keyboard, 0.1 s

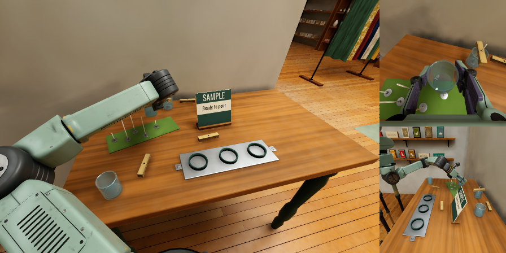R -175 342 575, -41 64 65, 85 0 53, 54. Base. Camera 1289, 0 63 78, 100 0 0

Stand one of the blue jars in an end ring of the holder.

> d16 s16 q1 x5
